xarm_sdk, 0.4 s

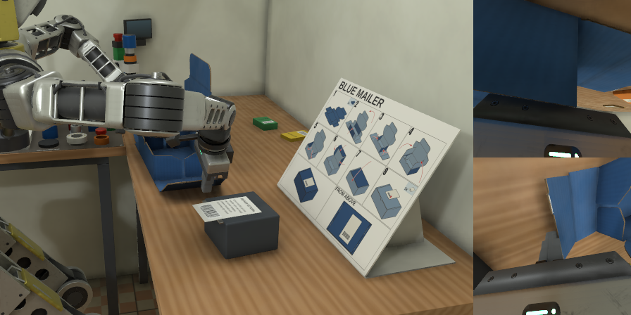R 421 -203 40, 6 37 -93, 15 92 38, 0. L 480 162 26, 61 -10 -79, 15 99 0, 2. Base. Camera -49 -1215 527, 44 82 -35, 88 -47 2
right.set_servo_cartesian([421.4, -202.8, 39.5, 158.0, -0.1, 171.0])
right.set_gripper_position(0)
left.set_servo_cartesian([479.6, 162.1, 25.7, -179.7, 38.1, 171.5])
left.set_gripper_position(19)
base.move(0.0, 0.0, 0.0)

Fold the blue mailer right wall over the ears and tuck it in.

right.set_servo_cartesian([433.6, -160.9, 105.1, 157.6, 9.1, 167.3])
left.set_servo_cartesian([478.7, 162.5, 21.7, -179.7, 38.1, 171.5])
left.set_gripper_position(0)
